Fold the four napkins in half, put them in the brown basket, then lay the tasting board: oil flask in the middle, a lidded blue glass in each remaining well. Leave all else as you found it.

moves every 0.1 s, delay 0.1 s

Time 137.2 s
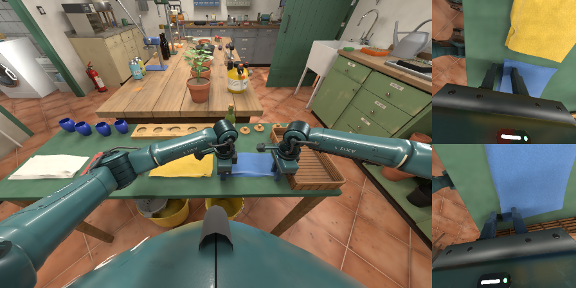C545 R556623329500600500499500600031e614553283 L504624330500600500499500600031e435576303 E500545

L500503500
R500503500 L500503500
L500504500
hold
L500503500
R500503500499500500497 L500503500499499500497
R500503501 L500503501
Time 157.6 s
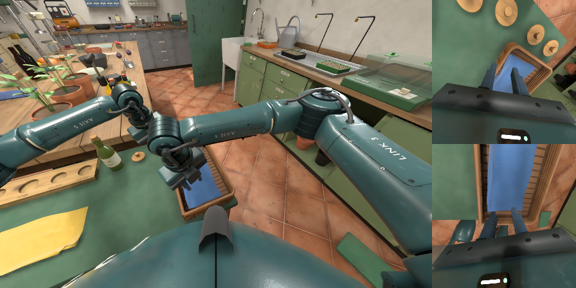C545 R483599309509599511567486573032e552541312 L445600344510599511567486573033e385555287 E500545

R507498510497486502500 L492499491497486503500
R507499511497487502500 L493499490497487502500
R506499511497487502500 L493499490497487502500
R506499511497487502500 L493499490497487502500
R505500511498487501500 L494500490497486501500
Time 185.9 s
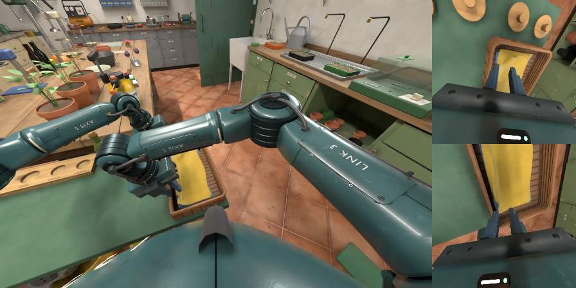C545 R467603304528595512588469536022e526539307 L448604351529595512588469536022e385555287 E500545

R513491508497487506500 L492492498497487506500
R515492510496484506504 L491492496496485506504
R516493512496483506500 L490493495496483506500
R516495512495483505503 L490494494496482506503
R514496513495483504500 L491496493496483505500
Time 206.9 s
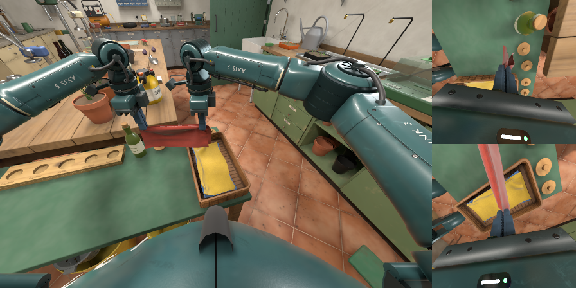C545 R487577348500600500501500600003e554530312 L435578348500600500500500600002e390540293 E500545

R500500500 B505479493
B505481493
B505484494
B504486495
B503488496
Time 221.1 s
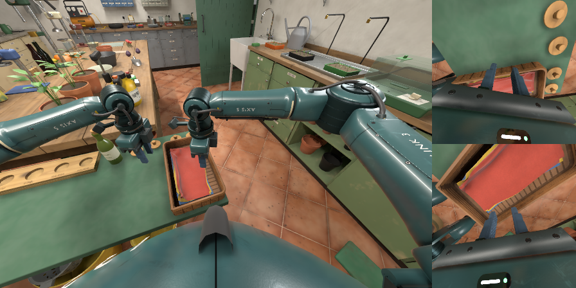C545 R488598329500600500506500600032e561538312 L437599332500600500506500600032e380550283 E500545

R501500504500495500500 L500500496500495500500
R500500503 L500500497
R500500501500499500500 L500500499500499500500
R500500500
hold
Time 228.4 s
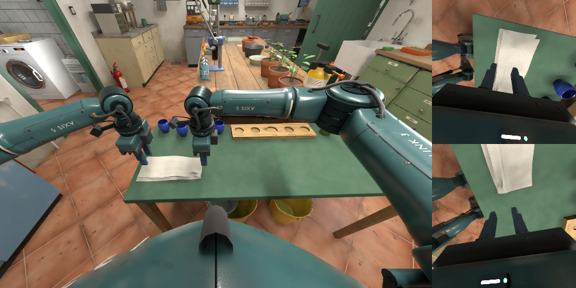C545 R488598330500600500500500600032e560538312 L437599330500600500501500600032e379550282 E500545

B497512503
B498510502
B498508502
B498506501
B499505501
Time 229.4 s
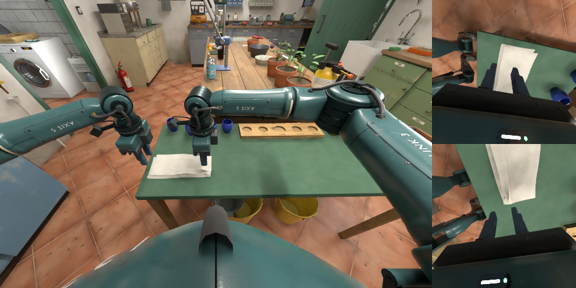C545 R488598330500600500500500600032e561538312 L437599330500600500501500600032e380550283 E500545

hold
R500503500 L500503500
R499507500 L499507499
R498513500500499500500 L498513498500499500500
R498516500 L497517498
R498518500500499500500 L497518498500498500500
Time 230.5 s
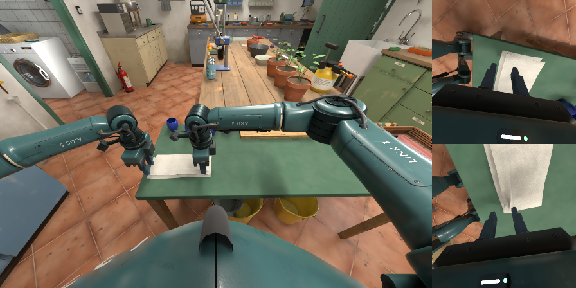C545 R487612330500600500497500600032e558546312 L435613329500600500498500600032e379555280 E500545

R499513500 L498514499
R499509500 L499509499
L499504499500499500500
R500501500
L500500500
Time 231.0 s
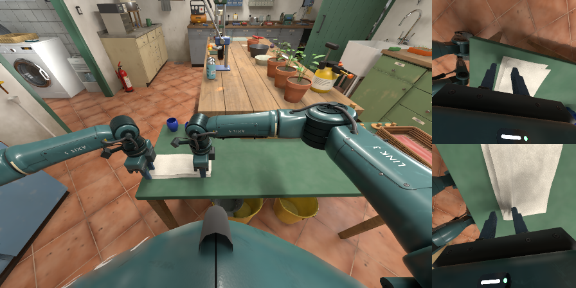C545 R486618330500600500497500600032e557548312 L434619328500600500496500600032e379557279 E500545

hold
R500500500
R500503499 L500503499
R500506498 L500506499
R500509498 L500509499
R500511499 L500511500
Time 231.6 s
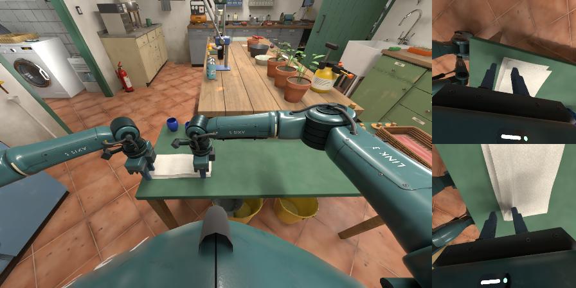C545 R486619330500600500497500600032e557549312 L434620328500600500496500600032e379558278 E500545

R500508500 L500508499
R500504500500499500500 L500504500
R500503500 L500502500
R500503500 L501503500
R500502500 L501503500
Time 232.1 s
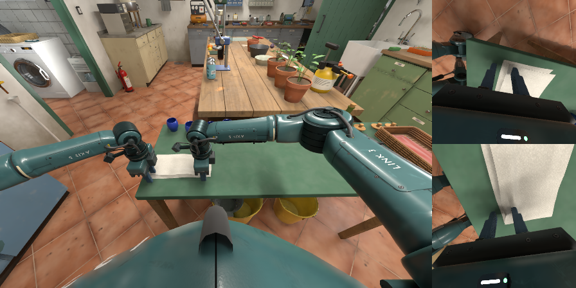C545 R486623330500600500496500600032e557551311 L434624328500600500496500600032e379559278 E500545

R500502500 L500502500
R500503500 L500503500
R500504500
hold
R500503500499500500496 L500503500499500500496
R500503501 L500503501
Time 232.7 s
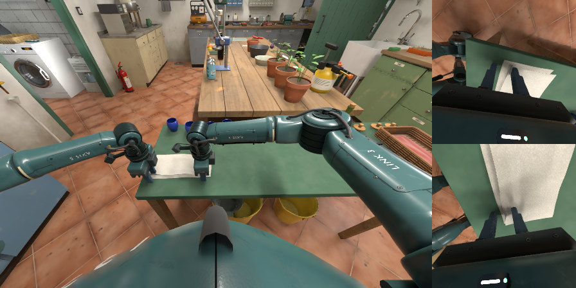C545 R486623330500600501496499600029e557551312 L434624328500600500496499600030e379559279 E500545

R500503501499500500495 L500502501499500499494
R500503502 L500503502
R500503501499500500496 L500503502500500500496
R500503502 L500502502
R500503502499500500494 L500502501499500500494
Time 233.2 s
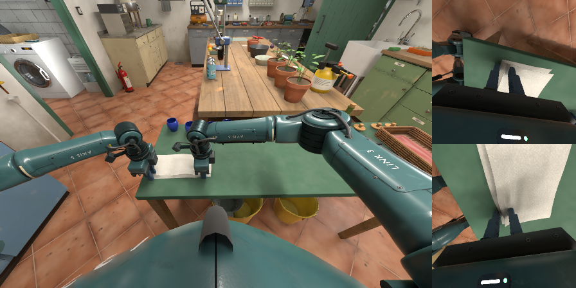C545 R486623331500600500496500600020e556551312 L434624329500600501496499600020e379559279 E500545

R500503502 L500503502
R500502501500500500497 L499503502499500500496
R500503502 L499502503
R500503502499500500494 L499502503500500500494
R500503503499500500494 L499503504500500500495
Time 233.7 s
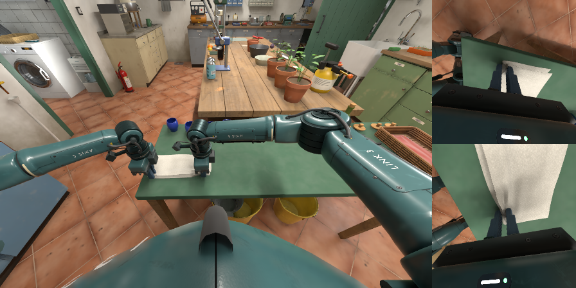C545 R486623332500600500496500600003e556551312 L434624330500600500496500600005e380559280 E500545

R500503503 L499503504
R500503504 L499503504
R501503504 L499502504
L499502503500500500490
L499503502
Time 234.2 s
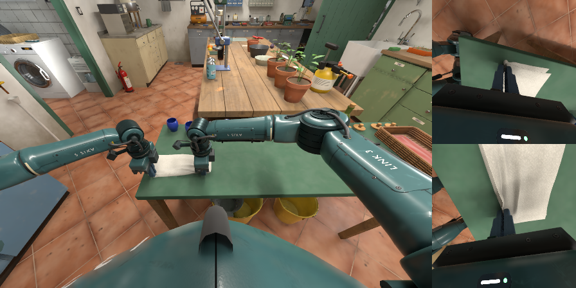C545 R486623333500600499496501600003e556551312 L434624332500600500496500600002e381559281 E500545

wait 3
R501504502
hold
hold
R501502503 L499501502
R501500503 L499499502
R501495504 L499494503
R501490504 L499490503
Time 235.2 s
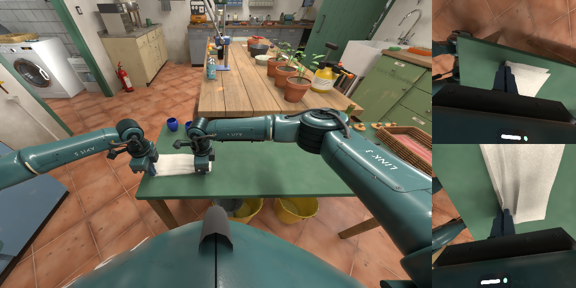C545 R486621334500600500496500600003e556551311 L434622332500600500496500600002e381559281 E500545

R500487504 L499487503
R500484504 L500485504
R500482505 L500482506
R500482506 L500481506
R500482507 L500481506500501500500
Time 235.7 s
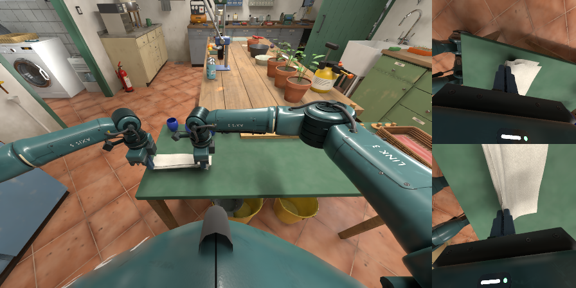C545 R486613336500600500496500600003e556546312 L434614335500600500496500600002e381556282 E500545

R500481507 L499482506
R500481507501501499500 L500482507
R500483507 L500482508
R500483508500501500500 L500483509500501500500
R500483508 L500484509
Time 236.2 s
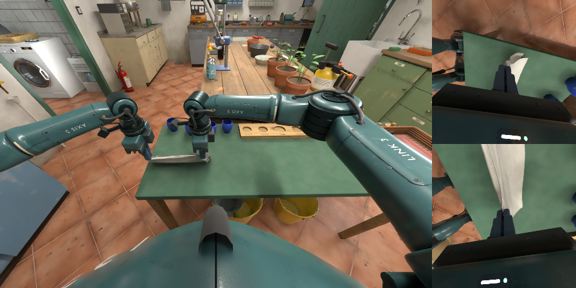C545 R486603340500600500497500600003e555541312 L434604339500600500497500600002e382553285 E500545

R500484507 L500484509
R500484508500501500500 L500483509501501500500
R500483508 L499483508
R500482506 L499482507
R500482506501501499500 L500482506500501500500
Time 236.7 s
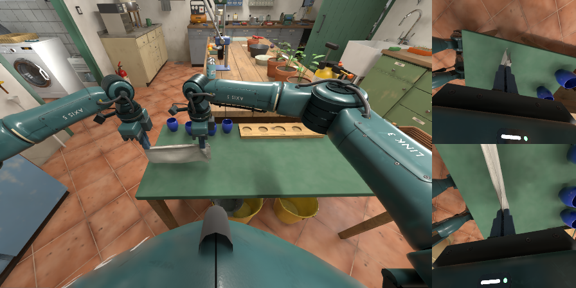C545 R486594344500600500498500600003e554536312 L434594343500600501498499600002e384549288 E500545

R500482505 L500482505
R500481505500500500500 L500482505
R500481504 L500481504
R500483503 L500482503
R500483503 L500483503
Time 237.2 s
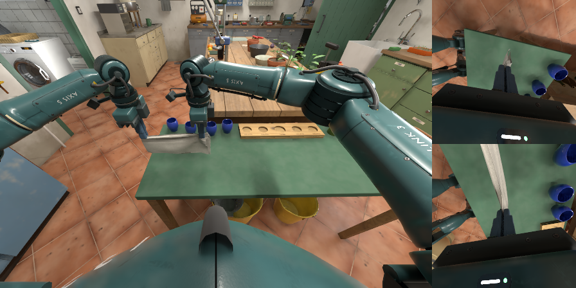C545 R486583347500600501499499600003e552531312 L434584346501600501499499600002e386546290 E500545

R500486502 L499486502
R500489502 L500489502
R500492502 L500492501
R500495501 L500495500
R500498500
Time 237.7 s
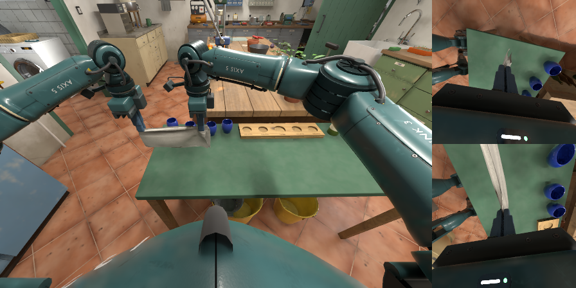C545 R486578348500600501499499600003e551529312 L434578346500600500499500600002e387543291 E500545

hold
hold
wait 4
B500498500
B501496499
B502495499
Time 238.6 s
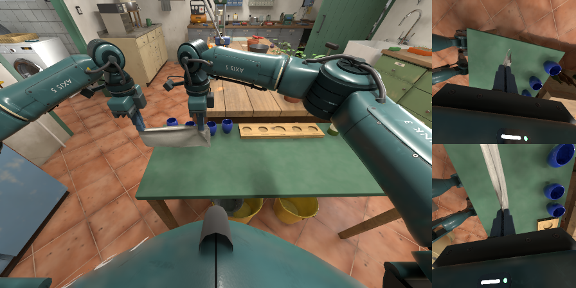C545 R486578348500600501499499600003e552529312 L434578346501600501499499600002e387543291 E500545

L500500501 B502494499
B502492498
B502490497
B503488497
B503487497
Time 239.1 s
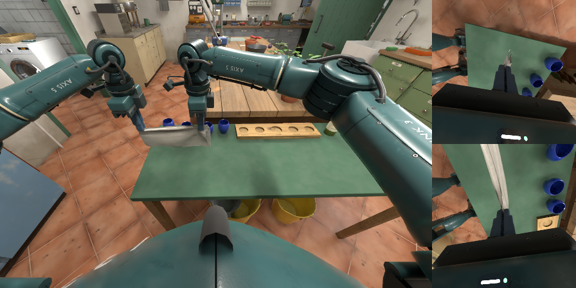C545 R486578348500600501499499600003e552529312 L434578347501600500499500600002e388543292 E500545

B504485497
B504483497
B504482496
B505481496
B505479496
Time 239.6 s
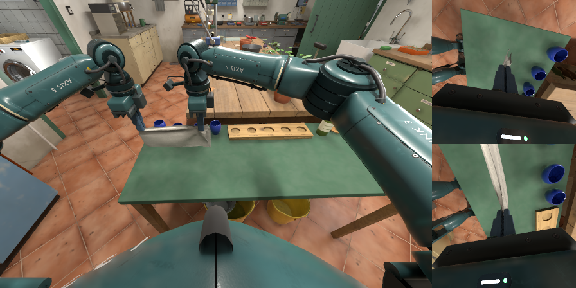C545 R486578348500600501499499600003e553529312 L434578347501600501499499600002e388543292 E500545

B505478495
B506476494
B507475495
B507473495
B506473494
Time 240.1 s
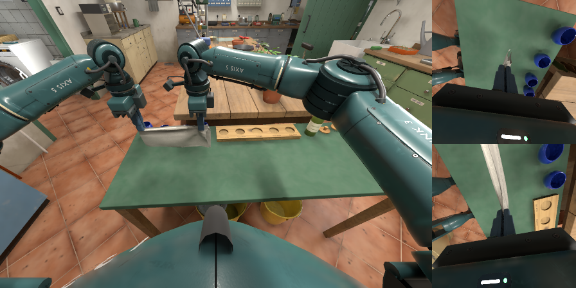C545 R486578347500600501499499600003e553529312 L434578347500600500499500600002e389543292 E500545

B507471493
B507470493
B508469493
B508468493
B508467493
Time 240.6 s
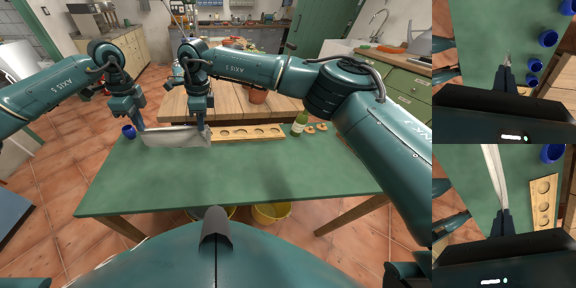C545 R486578348500600501499499600003e552529312 L434578347501600501499500600002e387543291 E500545

B508466493
B509465493
B509464492
L500500500 B509463492
B509462492
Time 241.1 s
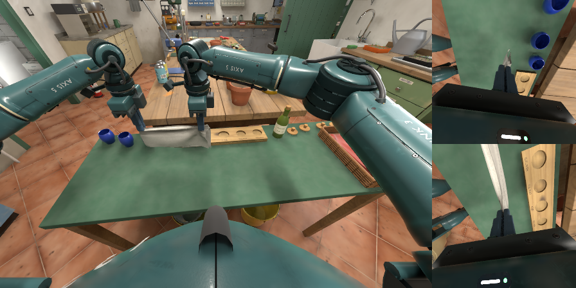C545 R486578347500600501499499600003e554529312 L434578347501600500499500600002e389543292 E500545

B509462492
B509462492
B509461491
B510460491
B510460491
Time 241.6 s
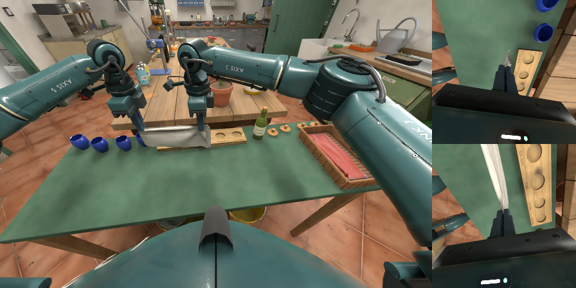C545 R486578348500600501499499600003e551529312 L434578347501600501499499600002e387543291 E500545

B510460492
B509460492
B509460491
B510460491
B510460491
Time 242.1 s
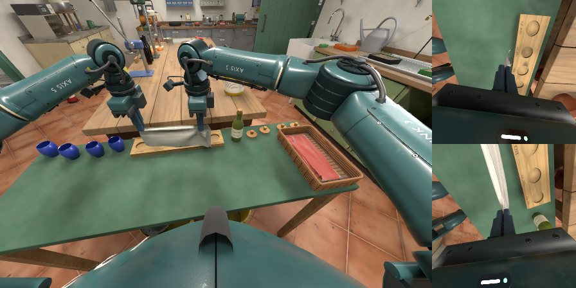C545 R486578348500600501499499600003e551529312 L434578347500600501499499600002e387543291 E500545

B510460491
B510460492
B510460492
B509460491
B509461491
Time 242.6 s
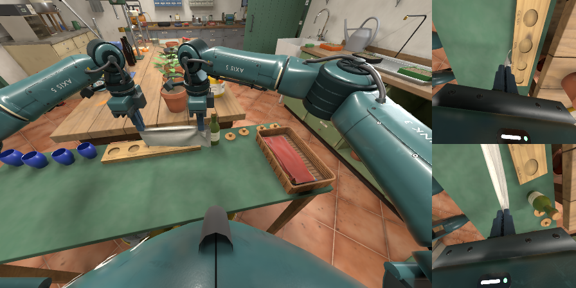C545 R486578347500600501499499600003e554529312 L434578346500600500499500600002e389543292 E500545

B509461492
B510462492
B510462492
B509463492
B508464492
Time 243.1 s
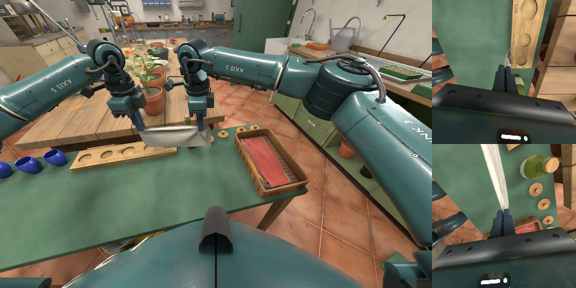C545 R486578347500600501499499600003e554529312 L434578346500600500499500600002e389543292 E500545

B508464492
B509465492
B509466493
B508467493
B507468493
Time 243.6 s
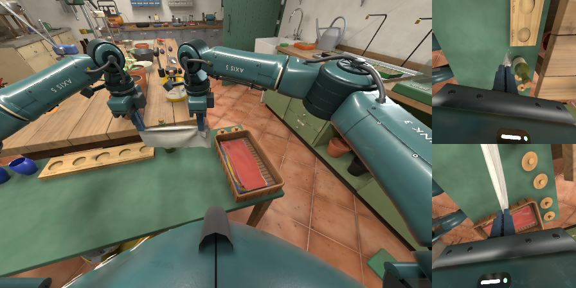C545 R486578347500600501499499600003e553529312 L434578346500600500499500600002e389543292 E500545

B507469493
B508470494
B508471494
B507473494
B506474494
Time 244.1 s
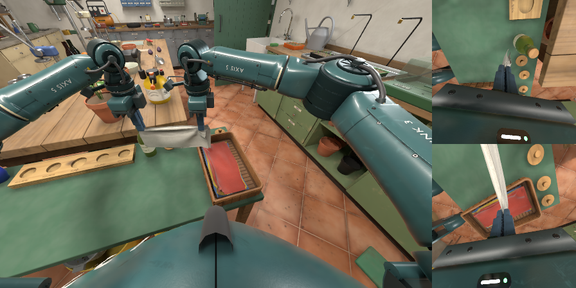C545 R486578347500600501499499600003e553529312 L434578346500600500499500600002e388543292 E500545

B506475494
B505476495
B505478495
B505480496
B505481496
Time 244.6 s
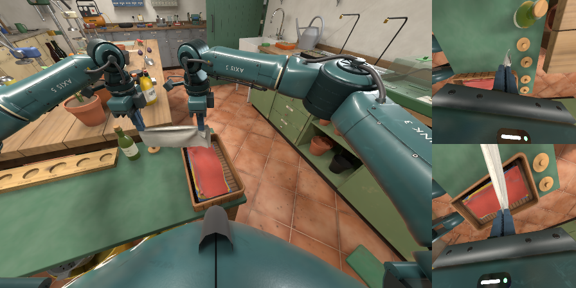C545 R486578348500600501499499600003e551529312 L434578346500600501499499600002e387543291 E500545

B505482496
B504484496
B503486497
B503487498
B503488498
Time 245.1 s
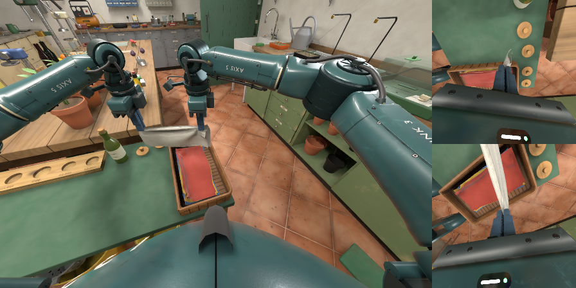C545 R486578348500600501499499600003e552529312 L434578346500600500499500600002e388543292 E500545

B503490498
B502492498
B501494498
B501496499
B501497500
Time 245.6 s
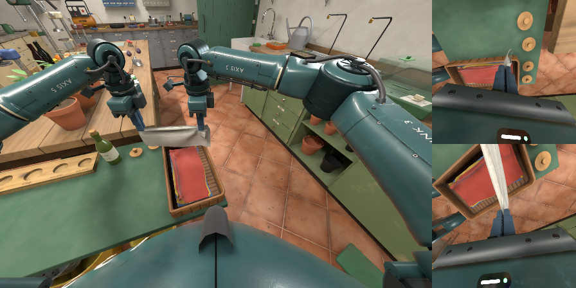C545 R486578348500600501499499600003e551529312 L434578346500600500499500600002e387543291 E500545

hold
hold
hold
hold
hold
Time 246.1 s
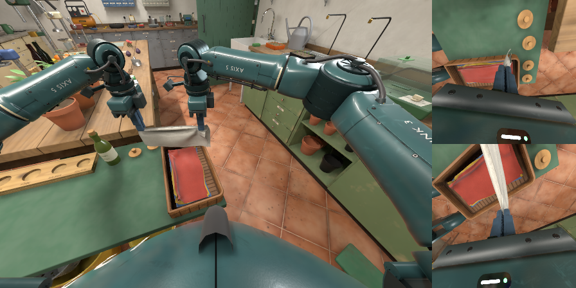C545 R486578348500600501499499600003e551529312 L434578346501600501499499600002e387543291 E500545

hold
hold
hold
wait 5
R502500499500501500500 L502500501
R504500498500502500500 L504501503500502501500e503496503
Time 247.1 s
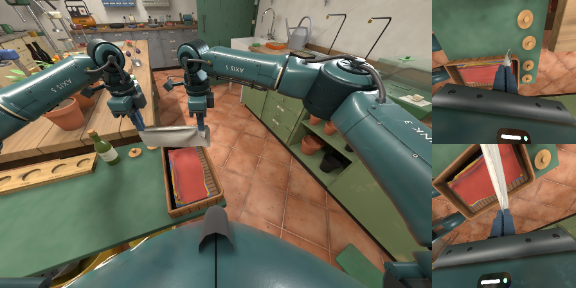C545 R486578347500600501499499600003e552529312 L434578347501600500499500600002e387543291 E500545

R508499497500504500500 L508500505500504501500e505492505
R511500495500507500500 L511500507500507500500e508491508
R514500493500509500500 L515500509500509500500e511495510
R516500492500510500500 L518500511500510500500e515499512
R517499491500512500500 L520500512500512500500
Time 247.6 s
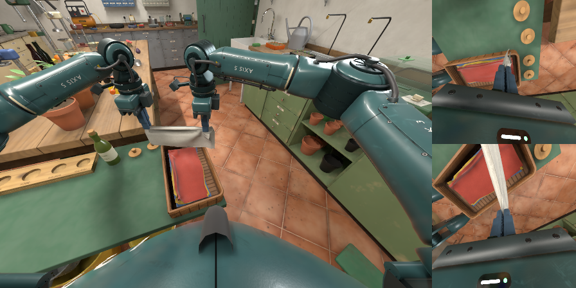C545 R491577345500600501511499599003e560528312 L440578350500600500511500599002e393540296 E500545

R518500490500513500500 L522500513501513500500
R518501490500514500500 L523500513501514500500
R517500490499514500500 L524500513501514500500
R515500489499513500500 L523501512501513500500
R514500489500513500500 L523501512500513500500
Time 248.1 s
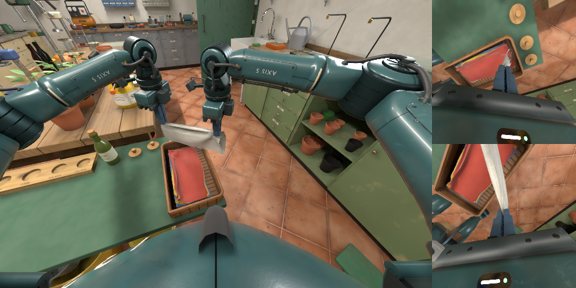C545 R501578339500600501536499593003e571528310 L453579357500600501535499593002e404540304 E500545

R513500490500513500500 L523500511500514500500
R512501490500513500500 L523500510501513500500
R510501490500513499500 L522501510501513500500
R509501490500513499500 L522501509501513500500
R508501490500512500500 L521501508501512499500
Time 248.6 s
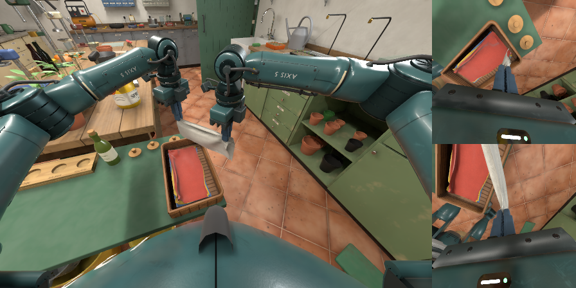C545 R507578334501600501558498582003e578527308 L465579363500600501558499582002e416538309 E500545

R507501490500512500500 L521501507500512499500
R506501490500512500500 L520501507500512500500
R505501491500512499500 L520501506501512500500
R503501490500512499500 L520501505501512500500
R502501489500512500500 L519501504501512500500
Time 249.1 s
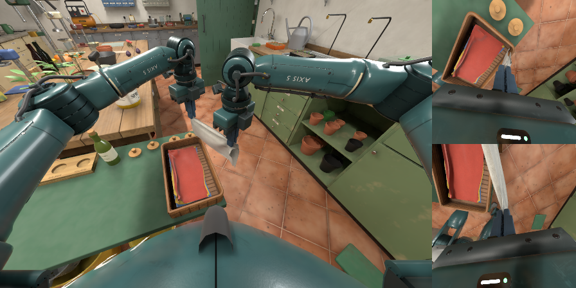C545 R511579328502600501575498566003e582527307 L477580367501600501575499566002e428537312 E500545

R502502490500513500500 L520502503501513499500
R502503490500513499500 L520503502501513499500
R501503490500512499500 L520504502501512499500
R500504491500511499500 L518504501501511498500
R499505492501510499500 L515505501501510499500
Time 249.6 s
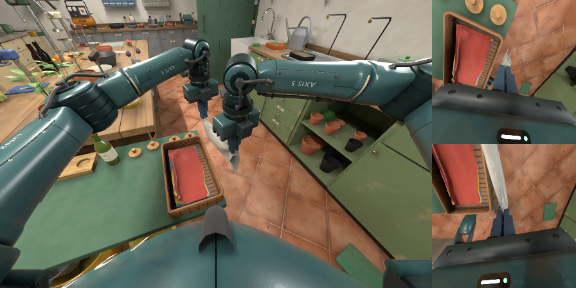C545 R511580323503600501589497546003e583527306 L488581368503600502589497546002e436538313 E500545

R498506494501508498500 L512506501501509499500
R498507496500506499500 L508508501501506499500
R498509497500504499500 L504509501501504499500
R497511498500503499500 L501510500500503499500
R496512499500502499500e495501502 L499512500500502499500
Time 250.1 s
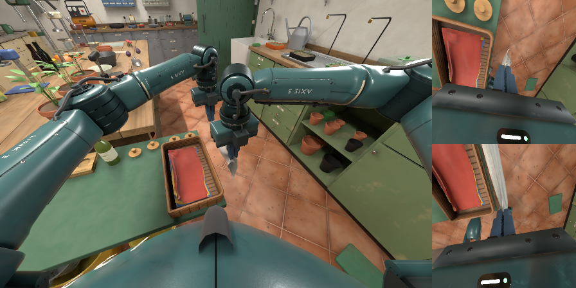C545 R510584320506600502594494535003e581528307 L493585368505600502594494534002e439540313 E500545

R497512499 L499512500
R497510499 L499510500
R498507499 L499507500501500499500
R499504499 L499505500
L499502500
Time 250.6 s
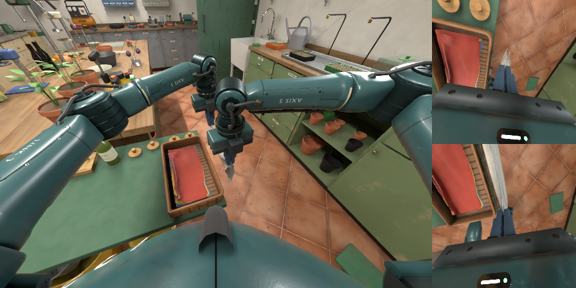C545 R509589320506600502594493533003e579529308 L492590368507600503594493533002e437543313 E500545

R500501500
hold
hold
hold
hold
R499500499500501499500 L498501500500501500500
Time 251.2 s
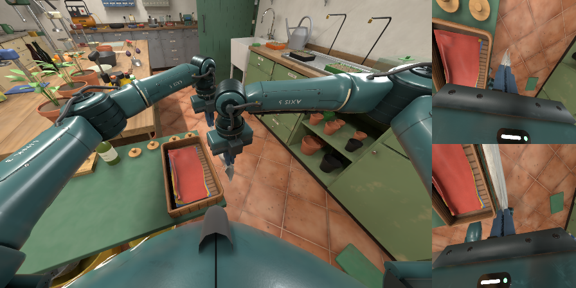C545 R509590320506600502594493533003e579529308 L492591368507600503594493533002e437543313 E500545

R497501498 L496502499
R494503497501501499500 L494503498
R492504496 L492504497500500499500
R490505496500500499500 L489505497
R488506495 L487506497500500499500
